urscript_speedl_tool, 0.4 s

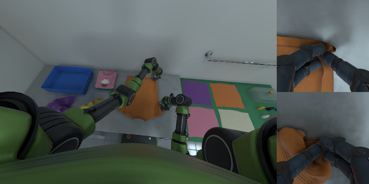R 211 762 259, 0 100 0, 88 0 -48, 0, tips 0 -9 145, 12 5 147, -12 5 147. L 165 765 549, 0 100 7, 100 0 -10, 0, tips 0 7 146, 12 -5 147, -12 -7 146. Base. Head 5 62. Camera 784, 0 88 47, 100 0 0

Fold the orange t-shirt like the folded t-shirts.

speedl(in_tool([-0.004, 0.034, -0.053, -0.01, 0.01, 0.20]), a=5) # right
rq_move(254) # right
set_thumb([0.000, 0.000, 0.000]) # right
set_index([0.000, 0.000, 0.000]) # right
set_middle([0.000, 0.000, 0.000]) # right
speedl(in_tool([0.004, 0.002, -0.011, -0.08, 0.03, -0.01]), a=5) # left
rq_move(254) # left
set_thumb([0.000, 0.000, 0.000]) # left
set_index([0.000, 0.000, 0.000]) # left
set_middle([0.000, 0.000, 0.000]) # left
set_base([0.000, 0.000, 0.000])
set_head([0.00, 0.00])
